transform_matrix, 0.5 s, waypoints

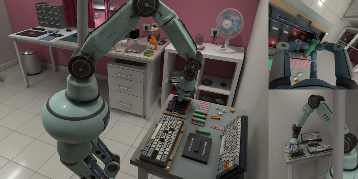R 468 103 43, -8 28 -96, 44 87 22, 17, tips 0 -21 133, 10 8 132, -13 9 131. Base. Camera 224 -928 675, -1 87 -50, 100 2 0
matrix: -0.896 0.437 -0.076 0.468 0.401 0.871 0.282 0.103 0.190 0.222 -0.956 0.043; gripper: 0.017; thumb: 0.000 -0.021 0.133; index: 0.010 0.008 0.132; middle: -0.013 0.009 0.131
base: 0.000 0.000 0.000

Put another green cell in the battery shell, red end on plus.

matrix: -0.900 0.435 -0.039 0.466 0.403 0.861 0.311 0.102 0.169 0.264 -0.949 0.035; gripper: 0.002; thumb: 0.000 -0.017 0.131; index: 0.008 0.004 0.130; middle: -0.011 0.006 0.130
